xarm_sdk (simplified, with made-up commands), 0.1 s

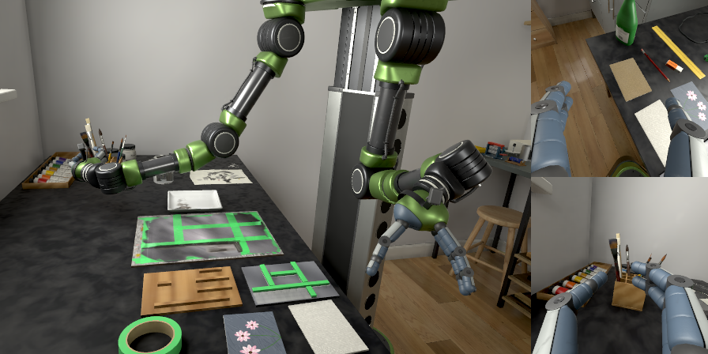R 582 -585 153, -32 -94 15, -91 35 23, 34, tips 0 -26 146, 12 25 147, -12 25 147. L 376 478 165, 58 40 -71, 57 -82 0, 126, tips 0 75 145, 12 -74 147, -12 -74 147. Base. Camera 933 712 486, -63 -72 -29, -76 65 6
right.set_servo_cartesian([581.8, -585.3, 152.9, 56.3, -74.2, 13.9])
right.set_gripper_position(226)
right.move_thumb(0.0, -25.7, 145.7)
right.move_index(11.5, 24.9, 146.7)
right.move_middle(-11.5, 25.0, 147.0)
left.set_servo_cartesian([376.0, 478.4, 165.0, 179.9, -45.0, 35.0])
left.set_gripper_position(850)
left.move_thumb(0.0, 75.2, 145.4)
left.move_index(11.5, -74.1, 146.5)
left.move_middle(-11.5, -74.1, 146.5)
base.move(0.0, 0.0, 0.0)

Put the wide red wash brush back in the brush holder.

finish()
